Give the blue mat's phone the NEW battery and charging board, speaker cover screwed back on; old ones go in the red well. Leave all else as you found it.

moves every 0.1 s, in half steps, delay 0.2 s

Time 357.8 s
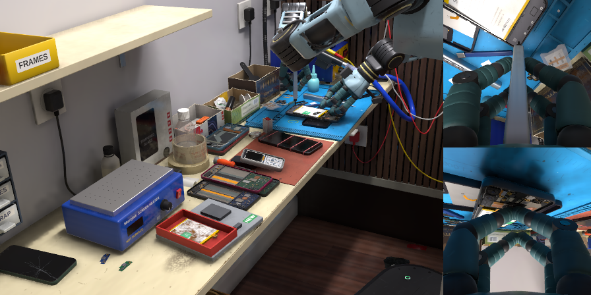C526 R569657634429570505493501400000t517492628i519501626m481505630r481495629e678608659 L549647662501599516400502492007t518513631i519490631m481497629r481507631e539595577

L491504496501438502500
L495496499501472502500
L499494503501512502500
L503492505501546502500
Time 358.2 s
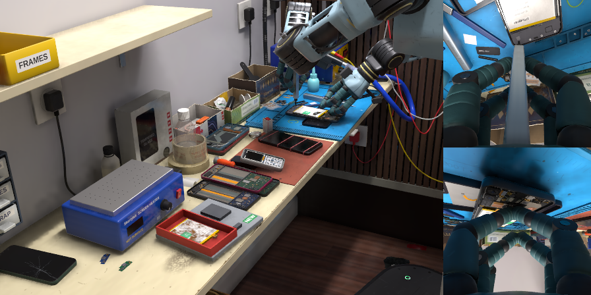C526 R569657634429570505493501400000t517491628i519501626m481505630r481495629e678608659 L546647661491599514423502436007t519513631i519490631m481497629r481507631e542597577

L510492505500588500500
L514494503500620500500
L519498500500642500500
L520500497500650500500
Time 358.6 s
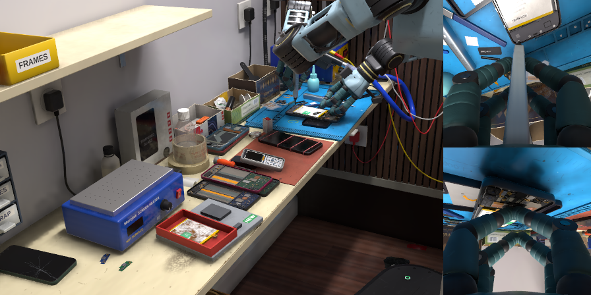C526 R569657634429570505493500400000t517492628i519501626m481505630r481495629e678608660 L547646662493599516412502452007t519513631i519490631m481497629r481507631e540596577

L519500493500652500500e491480508
L515500491501654497500e498480513
L512500486501654497500
L513500483502654499500
